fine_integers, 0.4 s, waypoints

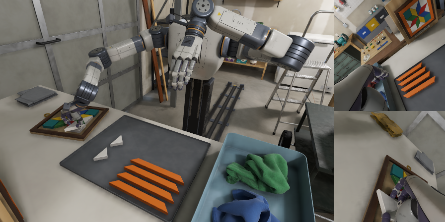R 616 -365 56, 0 0 -100, 12 -99 0, 20, tips 17 22 107, 17 70 108, 7 44 63, -10 41 57, -22 41 51. L 525 113 359, 0 0 -100, -100 0 0, 96, tips 15 12 123, 21 -106 124, 4 -106 125, -13 -107 122, -28 -104 102. Base. Camera 1102 347 608, -77 -37 -52, -45 89 3
61609,-36543,5581,-31334,-1863,-39,2021,1747,2199,10665,1681,7010,10795,653,4431,6319,-1005,4136,5660,-2157,4098,5140,52544,11276,35936,22198,-22208,15,9600,1508,1199,12309,2108,-10565,12424,400,-10619,12530,-1252,-10690,12154,-2812,-10438,10222,0,0,0

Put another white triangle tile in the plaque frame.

58784,-45642,5586,-31334,-1953,-9,541,1547,2599,10565,1764,6462,10562,654,4451,6295,-1005,4337,5560,-2156,4198,5040,52531,11265,35940,22204,-22215,2,9600,1508,1199,12309,2108,-10565,12424,400,-10619,12530,-1252,-10690,12154,-2812,-10438,10222,16,2,-1
